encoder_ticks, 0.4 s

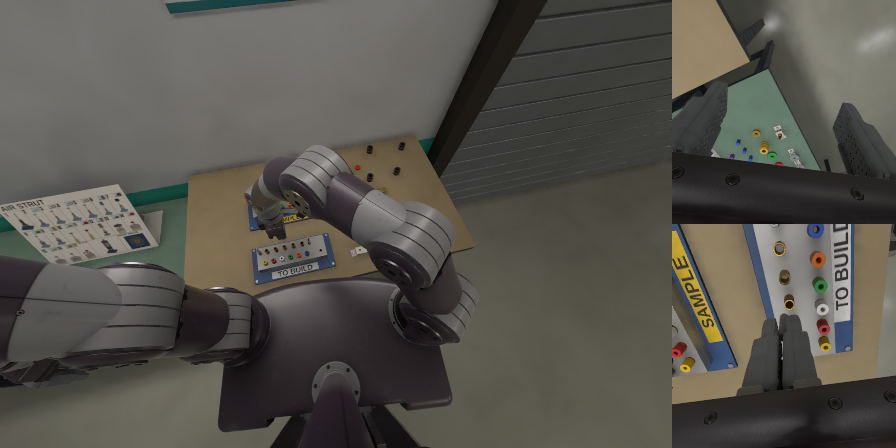R joints -48 36 38 69 -1 37 -49, 356 143 152, 0 -1 -100, -99 -15 0, 7. L joints 91 10 8 127 0 36 -28, 56 484 309, 0 -1 -100, -89 45 -1, 94. Torso joints 860. Base. Camera 4 -3 867, 46 -4 -89, -9 -100 0
1498,2458,2479,2837,2039,2472,1485,7,3082,2158,2136,3487,2051,2463,1729,94,860,0,0,2048

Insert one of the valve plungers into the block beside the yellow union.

1423,2624,2413,2692,2048,2511,1552,0,3083,2155,2135,3490,2051,2463,1728,94,860,0,0,2048
